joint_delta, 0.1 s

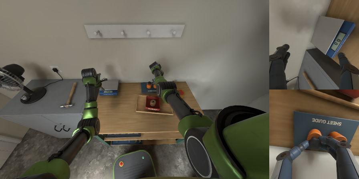R joints 11 58 26 -40 -77 -96, 748 -420 97, -1 0 -100, -4 100 0, 26, tips 0 -21 144, 12 20 146, -12 23 146. L joints -4 36 86 6 -112 9, 762 158 218, 74 -6 -67, -67 -10 -74, 126, tips 0 75 145, 12 -74 147, -12 -74 147. Torso joints 637. Base. Camera 110 -18 819, 63 -14 -77, -22 -98 0

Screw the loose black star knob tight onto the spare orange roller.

R499511478497506516485t500509497i500494498m500492498 L500501498500501500500 B500500500
